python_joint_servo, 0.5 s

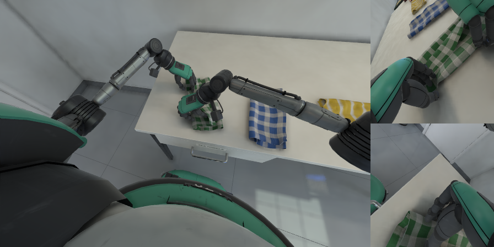R joints 71 21 -85 96 85 -59 -37, 376 102 795, 0 -3 -100, -27 96 -3, 47, tips 2 -27 114, 18 29 115, 5 40 120, -13 47 121, -28 49 110. L joints 44 36 -33 82 82 -76 -61, 537 164 799, 2 -7 -100, -18 98 -7, 24, tips 13 -35 124, 21 -81 129, 5 -67 128, -12 -79 128, -32 -81 112. Torso joints 226. Base. Head 17 54. Camera 128 22 1257, 43 17 -89, 29 -96 -4
right.servo_j([1.247, 0.361, -1.483, 1.677, 1.483, -1.022, -0.642])
right.gripper.move(0.047)
right.move_thumb(0.002, -0.027, 0.114)
right.move_index(0.018, 0.029, 0.115)
right.move_middle(0.005, 0.040, 0.120)
right.move_ring(-0.013, 0.047, 0.121)
right.move_little(-0.028, 0.049, 0.110)
left.servo_j([0.774, 0.629, -0.577, 1.433, 1.427, -1.329, -1.059])
left.gripper.move(0.024)
left.move_thumb(0.013, -0.035, 0.124)
left.move_index(0.021, -0.081, 0.129)
left.move_middle(0.005, -0.067, 0.128)
left.move_ring(-0.012, -0.079, 0.128)
left.move_little(-0.032, -0.081, 0.112)
torso.move(0.226)
base.move(0.000, 0.000, 0.000)
head.move(0.300, 0.950)

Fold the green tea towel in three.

right.servo_j([1.248, 0.360, -1.482, 1.674, 1.485, -1.023, -0.644])
right.gripper.move(0.046)
right.move_thumb(0.003, -0.027, 0.114)
right.move_index(0.018, 0.029, 0.114)
right.move_middle(0.004, 0.041, 0.120)
left.servo_j([0.772, 0.626, -0.582, 1.425, 1.423, -1.328, -1.062])
left.gripper.move(0.042)
left.move_thumb(0.012, -0.035, 0.124)
left.move_index(0.022, -0.101, 0.126)
left.move_middle(0.005, -0.090, 0.131)
left.move_ring(-0.014, -0.107, 0.124)
left.move_little(-0.028, -0.094, 0.107)
